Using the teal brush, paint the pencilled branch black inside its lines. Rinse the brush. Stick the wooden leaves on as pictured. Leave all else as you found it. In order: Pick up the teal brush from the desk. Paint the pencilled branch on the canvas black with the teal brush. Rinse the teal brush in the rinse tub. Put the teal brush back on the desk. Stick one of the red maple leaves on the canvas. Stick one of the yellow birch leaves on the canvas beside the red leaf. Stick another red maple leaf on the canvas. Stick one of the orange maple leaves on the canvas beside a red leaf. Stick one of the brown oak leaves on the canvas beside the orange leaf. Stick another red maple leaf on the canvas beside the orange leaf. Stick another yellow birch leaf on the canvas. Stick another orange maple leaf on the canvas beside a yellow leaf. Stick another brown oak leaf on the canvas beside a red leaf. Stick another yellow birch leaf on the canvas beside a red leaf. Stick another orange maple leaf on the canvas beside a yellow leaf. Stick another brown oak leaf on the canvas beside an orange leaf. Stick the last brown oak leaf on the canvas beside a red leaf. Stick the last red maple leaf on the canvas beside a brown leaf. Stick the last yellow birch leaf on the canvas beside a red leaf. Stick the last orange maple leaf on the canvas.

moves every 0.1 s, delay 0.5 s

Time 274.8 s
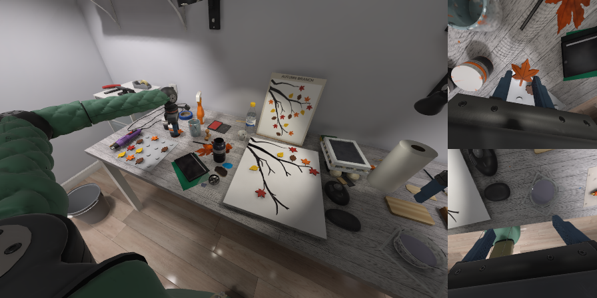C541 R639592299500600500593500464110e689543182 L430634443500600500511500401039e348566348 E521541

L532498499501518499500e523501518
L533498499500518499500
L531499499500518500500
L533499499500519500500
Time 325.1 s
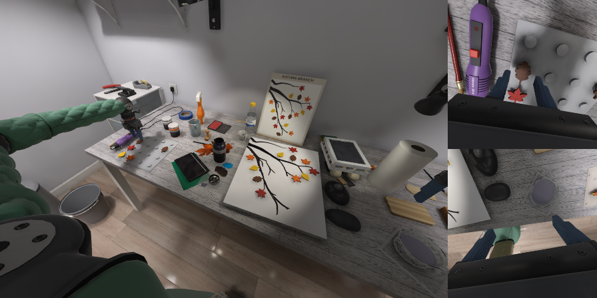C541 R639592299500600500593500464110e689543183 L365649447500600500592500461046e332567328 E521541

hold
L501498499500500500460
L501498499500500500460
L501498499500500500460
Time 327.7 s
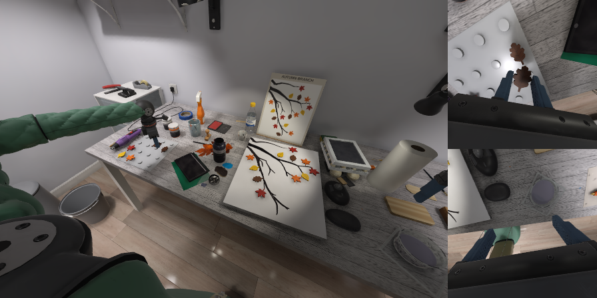C541 R639592299500600500593500464110e689543183 L408640419500600500543500410035e328564323 E521541

L544497476500519499500e516508521
L542498477500518500500e517509522
L542498477500519500500
L544499476500520500500
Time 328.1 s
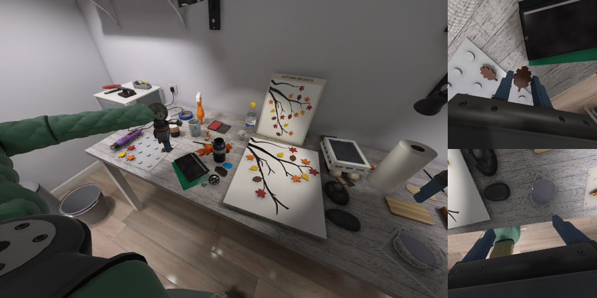C541 R639592299500600500593500464110e689543183 L427639408500600500516500401035e331566327 E521541

L544499477500519500500
L543499477500519500500
L543499477500519500500
L543498477499519499500
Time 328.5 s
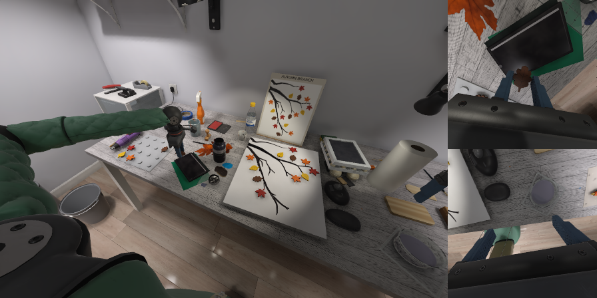C541 R639592299500600500593500464110e689543183 L446638398500600500486500401035e336569334 E521541

L542498477499518499500e533512527
L542499478500518500500e533511527
L543499478500519500500e538512528
L543500479500519500500
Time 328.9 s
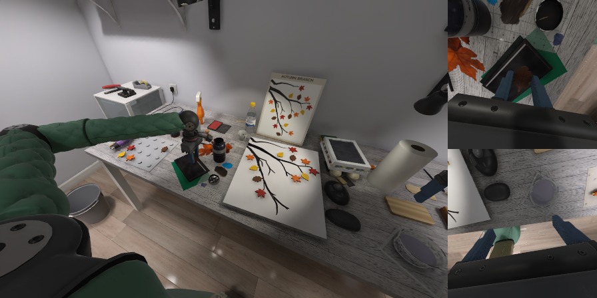C541 R639592299500600500593500464110e689543183 L466638388500600500458500409035e345576344 E521541

L543500482500519499500
L543500484500519499500
L543501485500519500500
L543502487500518500500
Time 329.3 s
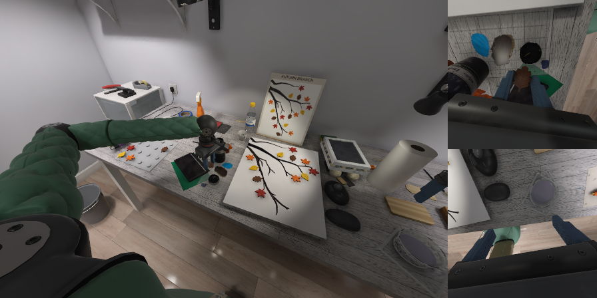C541 R639592299500600500593500464110e689543183 L485638378500600500434500425035e358581355 E521541

L544502489500519499500
L544502491500519499500
L544502493500519499500e549504517
L545503495501519500500
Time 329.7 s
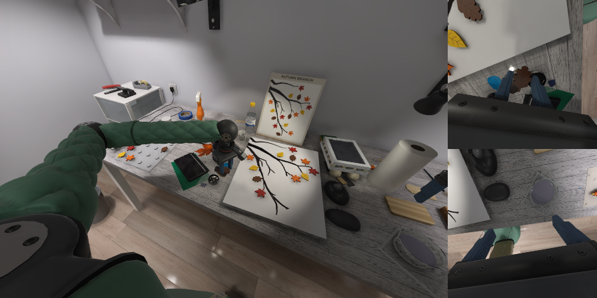C541 R639592299500600500593500464110e688543183 L504639370500600500415500448035e376586366 E521541

L545503496501519499500
L545504497500519499500
L544504500500519500500
L545505502500519500500
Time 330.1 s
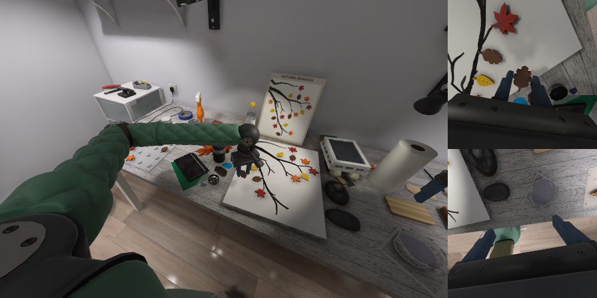C541 R639592299500600500593500464110e688543183 L523640365500600499403500474035e395591374 E521541

L544505504500518499500
L545505505500518499500
L544505506501518499500
L536504505501515499500
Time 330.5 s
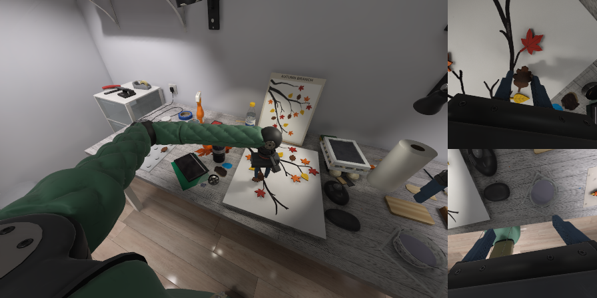C541 R639592299500600500593500464110e688543183 L544642364500600500400500504035e416592380 E521541

L524502504500510499500
L511501502500505500500
hold
L499498499
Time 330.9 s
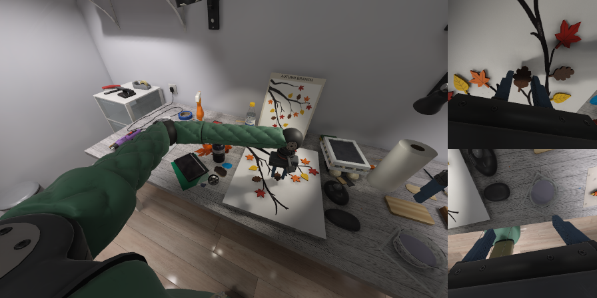C541 R638592298500600500593500464110e688543183 L564645366499600499405500532035e436593382 E521541

hold
hold
hold
L498499499
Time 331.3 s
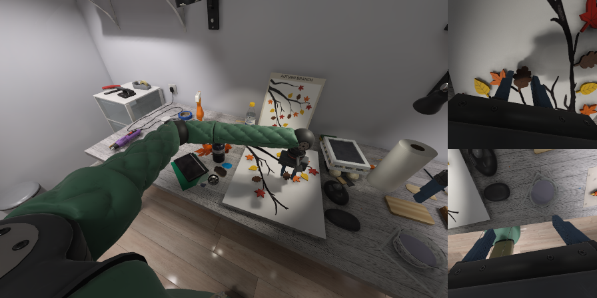C541 R638592298500600500593500464110e687543183 L573647368499600500410499544035e448592383 E521541

L497500500
hold
hold
L499498499
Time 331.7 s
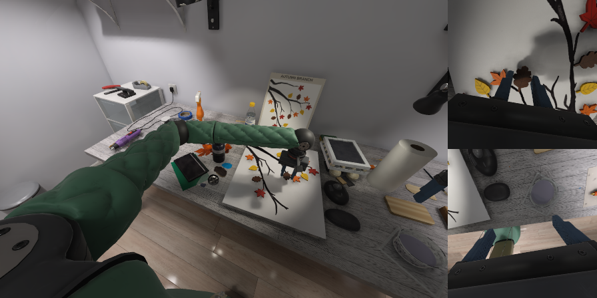C541 R638592298500600500593500464110e688543183 L573647368499600500410500544035e448592383 E521541

hold
L499502499
L498508498500500499500
L498511498
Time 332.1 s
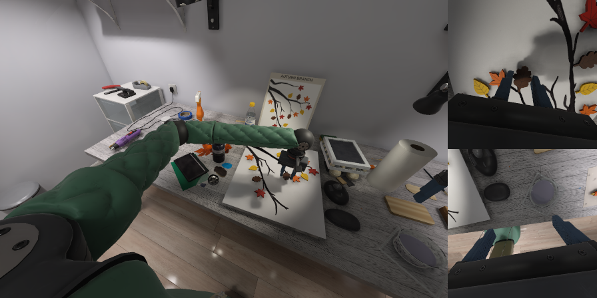C541 R638592298500600500593500464110e688543183 L573647368499600500410500544035e448592383 E521541

L498510499
L499508500
L499506500e504500500
L499504499e504500500
Le504503499
hold
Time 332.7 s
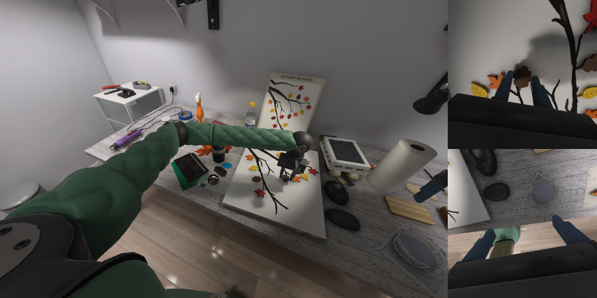C541 R638592298500600500593500464110e688543183 L573651367500600500410500544035e447594382 E521541

hold
L499501500
L499502500
hold
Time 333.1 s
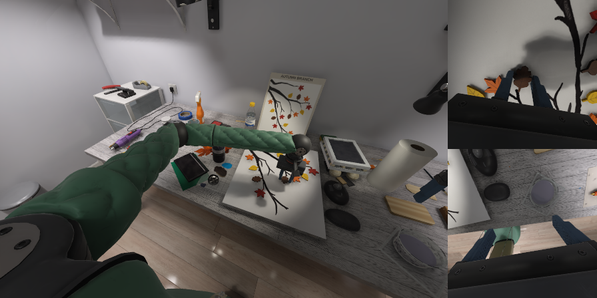C541 R638592298500600500593500464110e688543183 L573654368500600500410500544035e447594382 E521541

hold
L499501500
L499500500500500500510
L499499500
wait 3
L498493499
L497487499
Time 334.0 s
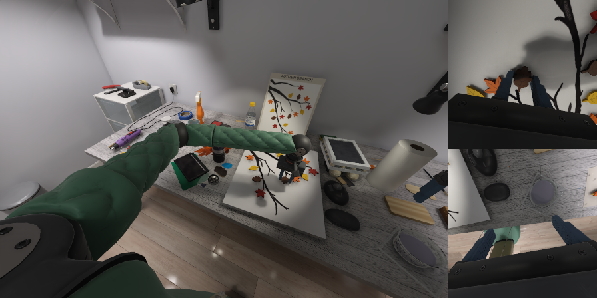C541 R638592299500600500593500464110e688543183 L573654368500600500410500544035e447595382 E521541

L491480500500497500500
L480476500500495500500
L464478502
L452485502500501500500
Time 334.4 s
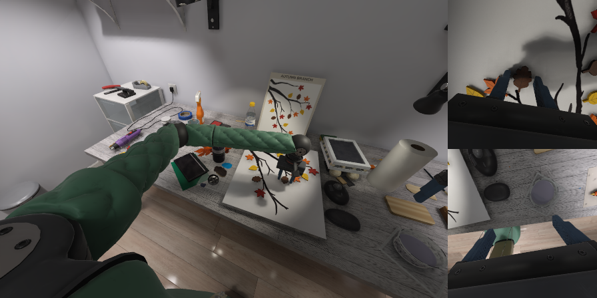C541 R638592298500600500593500464110e688543183 L573654368500600500410500544045e447595382 E521541

L447488502
L446489503500501500500
L445490505500501500500
L447492507e451489492
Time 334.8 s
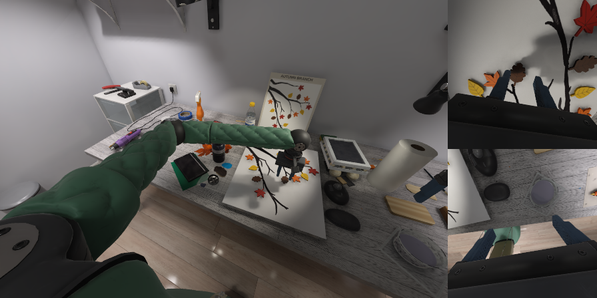C541 R638592298500600500593500464110e687543183 L568646368500600500408500540045e442591383 E521541

L447493510
L446494512
L446496514
L447497514
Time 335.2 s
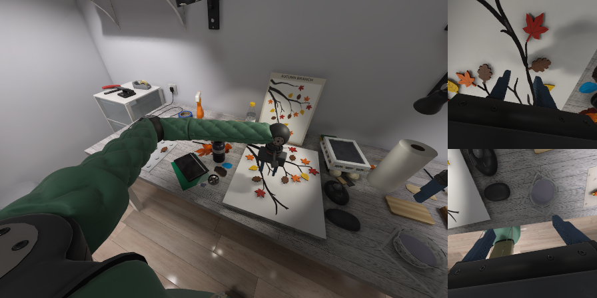C541 R638592298500600500593500464110e688543183 L546641369500600500409500541045e421588382 E521541

L447497515
L448498517
L449499517
L448499518e460488476
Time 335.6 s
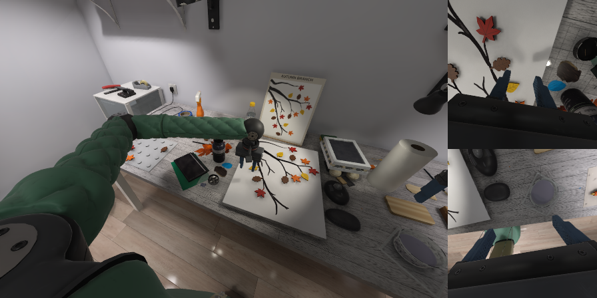C541 R638592298500600500593500464110e688543182 L523638374500600500409500542045e397583377 E521541

L447499518e462487475
L447499518500499500500e464488474
L448499519
L450499519
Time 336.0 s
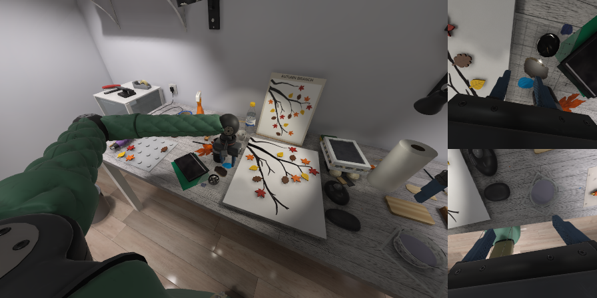C541 R639592298500600500593500464110e688543182 L504637380500600500409500542045e375579367 E521541

L450501520
L449502521
L451502522
L451503524
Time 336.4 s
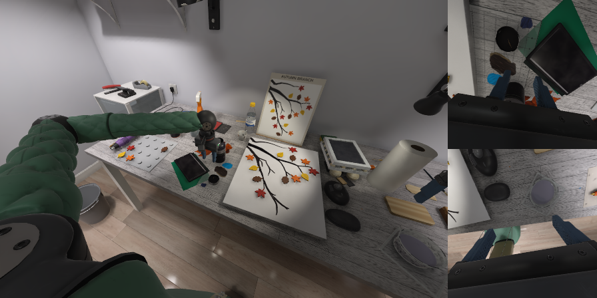C541 R639592299500600500593500464110e689543182 L481638388500600500409500542045e357574355 E521541

L452503525500499500500
L453504526e489493487
L455505527e493495491
L455506529501499501500e495496494
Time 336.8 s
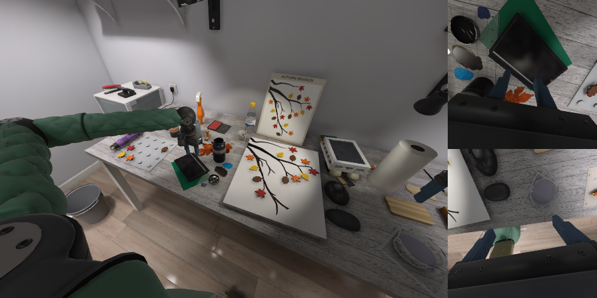C541 R639592299500600500593500464110e689543183 L457638398501600500409501541045e343570343 E521541

L457507529
L458506529
L467505522
L477503516
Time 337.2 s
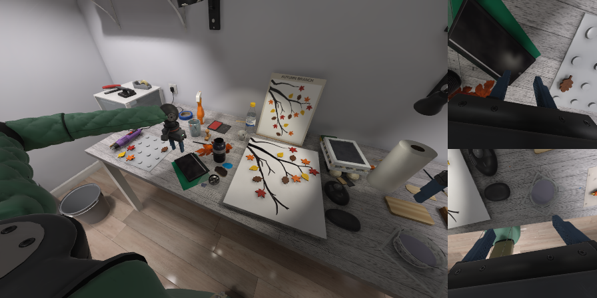C541 R639592299500600500593500464110e689543183 L436640410501600499409501540045e336566334 E521541

L489501508
L498499501
hold
hold
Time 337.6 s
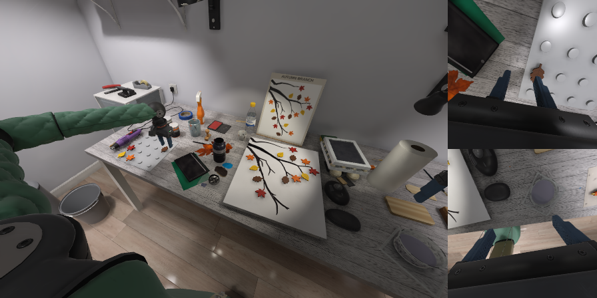C541 R639592299500600500593500464110e689543183 L416644423500600499408500540045e333565331 E521541

L500498499
hold
L501498499
hold
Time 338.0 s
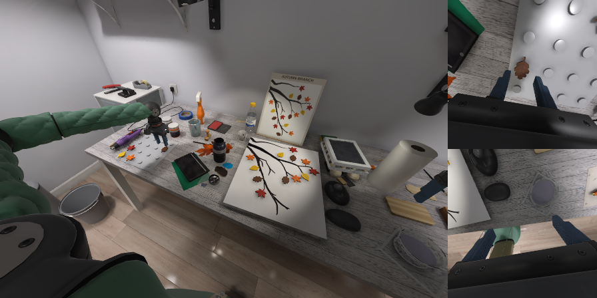C541 R639592299500600500593500464110e689543183 L410645428500600500408500540045e333565330 E521541

hold
hold
L500505499
L500513499
L500516499
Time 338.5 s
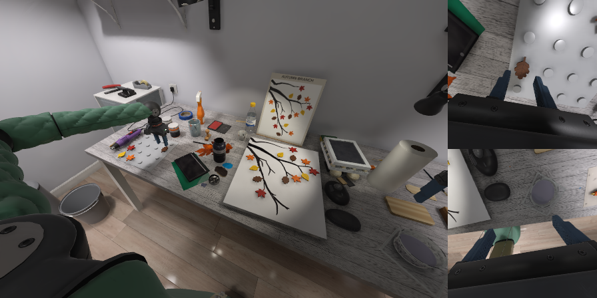C541 R639592299500600500593500464110e689543183 L410645428500600500408500540045e333565330 E521541

L500515499
L500512499
L500509498
L500504498
hold
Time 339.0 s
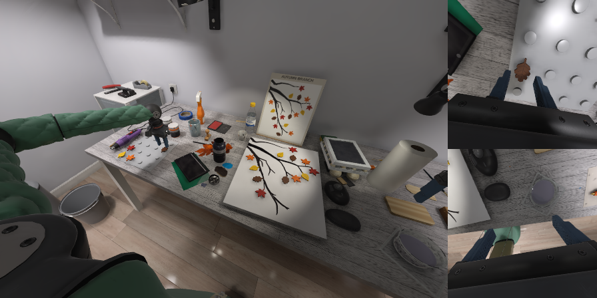C541 R639592299500600500593500464110e689543183 L410649428500600500408500540045e333566331 E521541

hold
L500499499500500500460
L500499499500500500460
L500499499500500500460
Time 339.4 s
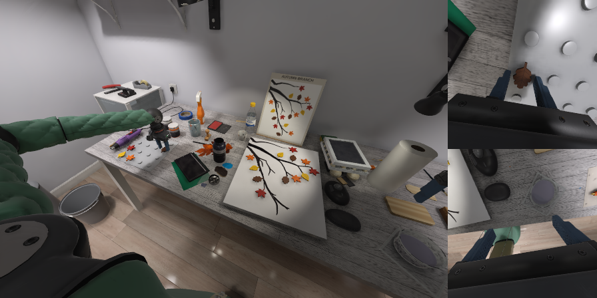C541 R639592299500600500593500464110e689543183 L410655427500600500408500540045e334567331 E521541

hold
hold
L500498499500500500490
L500498499500500500490
L500498499500499500490
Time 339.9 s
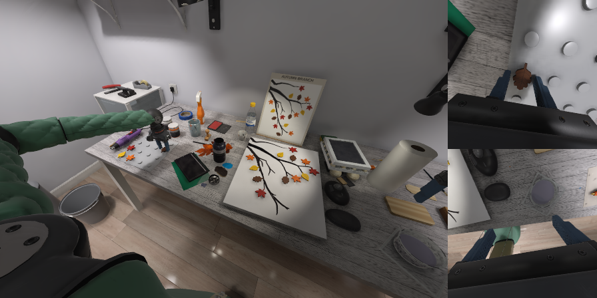C541 R639592299500600500593500464110e689543183 L410655427500600500408500540045e334567332 E521541

hold
hold
hold
hold
L501487499501498500500
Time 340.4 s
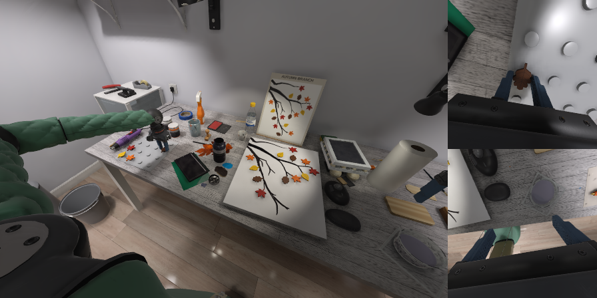C541 R639592299500600500593500464110e689543183 L410655427500600500408500539035e334567332 E521541

L505476496501495500500
L518474486500492500500
L532478476500490500500
L540483472500490500500
L542486470499490500500e508501511
L542489469499490500500e510502513
